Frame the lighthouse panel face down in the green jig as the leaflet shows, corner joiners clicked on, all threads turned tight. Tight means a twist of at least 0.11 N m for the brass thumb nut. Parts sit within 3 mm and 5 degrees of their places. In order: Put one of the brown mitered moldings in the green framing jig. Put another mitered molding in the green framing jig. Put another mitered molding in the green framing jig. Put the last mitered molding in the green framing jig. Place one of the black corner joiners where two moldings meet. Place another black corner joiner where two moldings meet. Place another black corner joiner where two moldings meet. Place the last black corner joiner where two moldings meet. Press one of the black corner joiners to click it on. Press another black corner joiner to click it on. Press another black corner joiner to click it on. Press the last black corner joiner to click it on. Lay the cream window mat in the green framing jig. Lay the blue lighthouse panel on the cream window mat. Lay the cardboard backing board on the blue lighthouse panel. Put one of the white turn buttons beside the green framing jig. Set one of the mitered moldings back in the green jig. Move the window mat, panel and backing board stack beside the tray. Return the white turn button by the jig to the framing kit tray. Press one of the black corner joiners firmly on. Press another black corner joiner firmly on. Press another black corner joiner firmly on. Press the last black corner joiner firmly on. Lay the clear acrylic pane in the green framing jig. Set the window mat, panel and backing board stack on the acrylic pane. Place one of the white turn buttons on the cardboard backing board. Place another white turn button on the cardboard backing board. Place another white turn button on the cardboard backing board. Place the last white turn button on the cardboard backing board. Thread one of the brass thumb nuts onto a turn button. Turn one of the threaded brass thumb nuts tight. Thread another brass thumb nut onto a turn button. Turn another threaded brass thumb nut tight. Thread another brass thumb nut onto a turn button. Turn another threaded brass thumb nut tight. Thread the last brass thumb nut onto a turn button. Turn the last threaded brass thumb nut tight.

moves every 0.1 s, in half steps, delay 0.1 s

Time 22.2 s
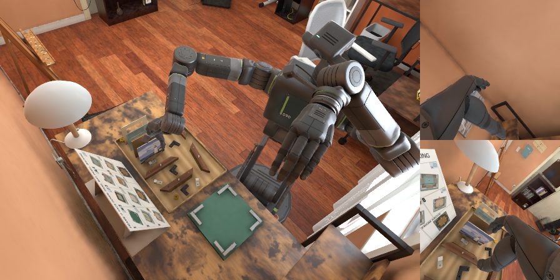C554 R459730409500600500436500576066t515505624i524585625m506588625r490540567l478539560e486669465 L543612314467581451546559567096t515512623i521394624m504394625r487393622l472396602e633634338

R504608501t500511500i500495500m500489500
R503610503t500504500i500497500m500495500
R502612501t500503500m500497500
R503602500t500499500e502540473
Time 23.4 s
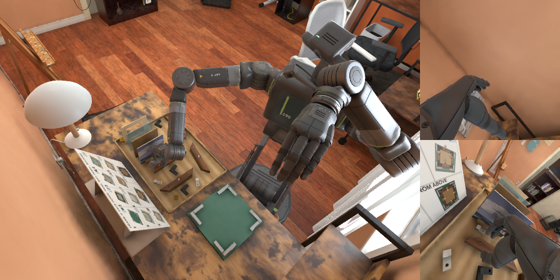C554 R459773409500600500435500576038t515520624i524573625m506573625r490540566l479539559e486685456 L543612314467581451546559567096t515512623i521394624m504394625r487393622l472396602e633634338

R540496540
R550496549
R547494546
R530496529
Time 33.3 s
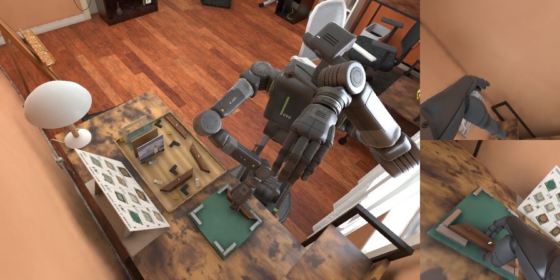C554 R555779359502600500423501436034t515522624i523570625m506572625r490543556l478542551e511695407 L543612314467581452546559567096t515512623i521394624m504394625r487393622l472396602e633634338

Rr500499506l500499504
Rr500499505l500500502
Rr500500504l500500502
R500492503r500500502
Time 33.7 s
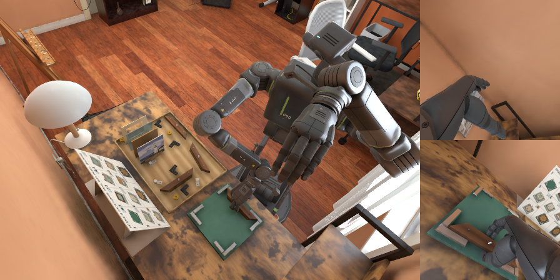C554 R555779359502600500423501436035t515522624i523572625m506572625r490540563l478540556e511695407 L543612314467581452546559567096t515512623i521394624m504394625r487393622l472396602e633634338

R500462503r500500502l501500502e492472501
R495432509t500502500i500498500m500498500l501500503e485452505
R475432534t500504500m500499500e465450528
R456454565t500501500i500499500m500499500r500500501e448464553
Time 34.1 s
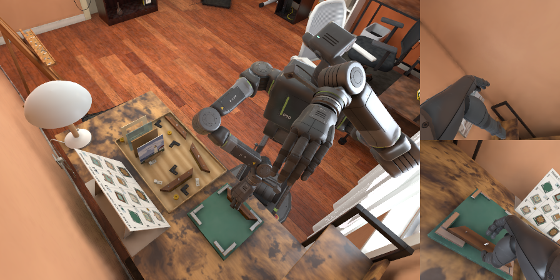C554 R554773359502600500423501436035t515522624i523571625m506572625r490540565l479539558e509690407 L543612314467581452546559567096t515512623i521394624m504394625r487393622l472396602e633634338

R441478586t500503500i500499500m500499500e440476572
R435490592t500499500i501500500e438478584
R436498595i501500500e441482592
R436498595i500501500e446492604
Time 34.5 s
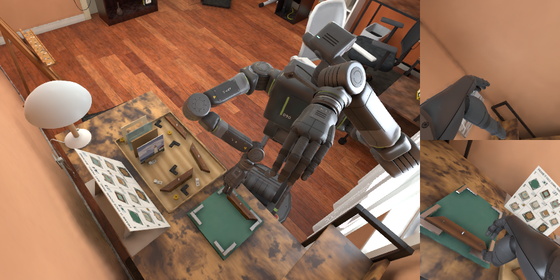C554 R544767374502600499423501436030t515525624i524570625m506570625r490540566l479539560e498684421 L543612314467581452546559567096t515512623i521394624m504394625r487393622l472396602e633634338

R438500595i499500500e446512628
R437498594e454530656
R436498595e465530677
R436498595500498503500e485522681
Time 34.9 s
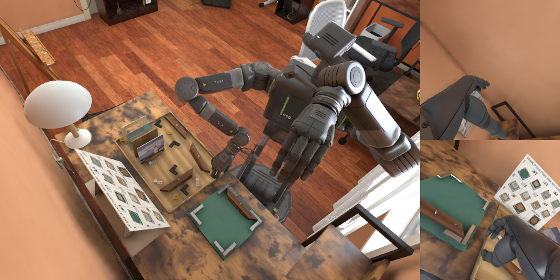C554 R529767395502600500423502436032t515523624i523570625m506570625r490540566l479539560e486687455 L543612314467581452546559567096t515512623i521394624m504394625r487393622l472396602e633634338

R436498595e504502681
R437500594e524492680
R435498592e543482678
R436498595
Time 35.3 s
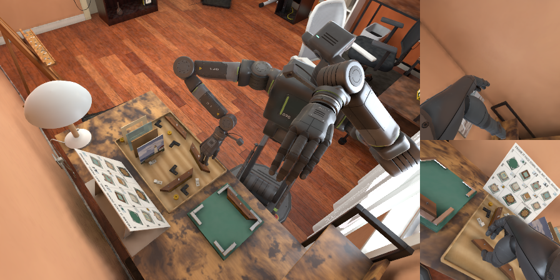C554 R516767414502600500424501435032t515523624i523570625m506570625r490540566l479539560e490686491 L543612314467581451546559567096t515512623i521394624m504394625r487393622l472396602e633634338

R434498594
R437498594499502502500
R435498592
R437498591500500503500
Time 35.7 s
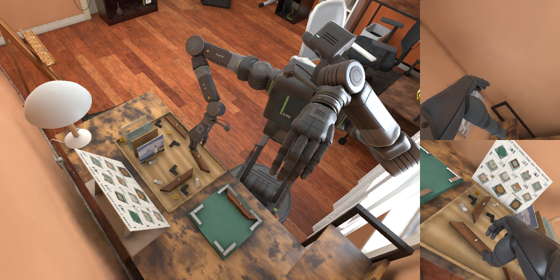C554 R503767434501600500424501435032t515523624i523570625m506570625r490540566l479539560e506679519 L543612314467581451546559567096t515512623i521394624m504394625r487393622l472396602e633634338

R437498591e585466579
R435498592e576464561
R434496591e564460545
R435498592e546454527
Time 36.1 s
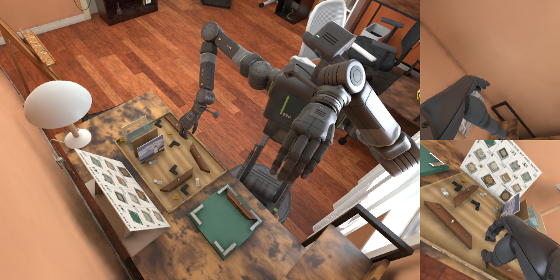C554 R490767452500600500424500435032t515523624i523570625m506570625r490540566l479539560e521672532 L543612314467581451546559567096t515512623i521394624m504394625r487393622l472396602e633634338

R435498592
R438502586
R453518563
R471534539
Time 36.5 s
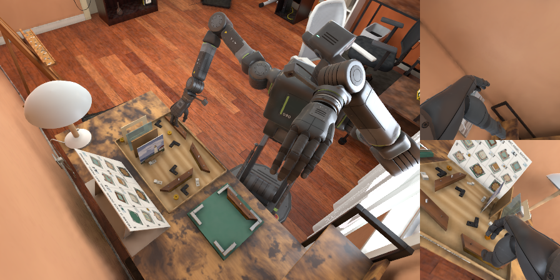C554 R477767470501600500424500435032t515523624i523570625m506570625r490540566l479539560e525664533 L543612314467581451546559567096t515512623i521394624m504394625r487393622l472396602e633634338

R488530516
hold
hold
hold
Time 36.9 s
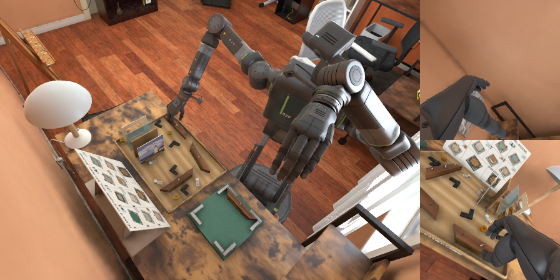C554 R475772474501600500424500435032t515523624i523570625m506570625r490540566l479539560e524667534 L543612314467581451546559567096t515512623i521394624m504394625r487393622l472396602e633634338

hold
hold
hold
R501498496
hold
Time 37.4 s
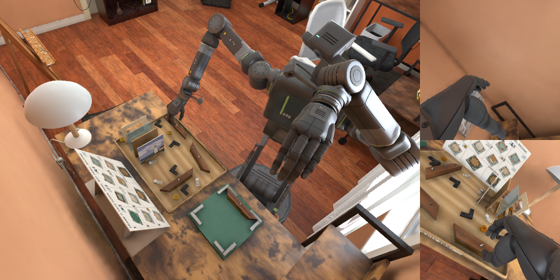C554 R475772474500600500424500435032t515523624i523570625m506570625r490540566l479539560e524667534 L543612314467581451546559567096t515512623i521394624m504394625r487393622l472396602e633634338

R501498496
hold
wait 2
R500518500
R500538500
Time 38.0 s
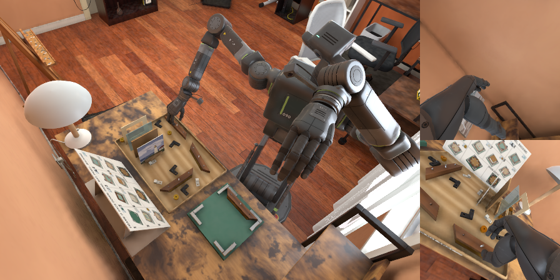C554 R475772474500600500424500435032t515523624i523570625m506570625r490540566l479539560e524668534 L543612314467581451546559567096t515512623i521394624m504394625r487393622l472396602e633634338

R498544499
R500538497
R501528498
R503520500
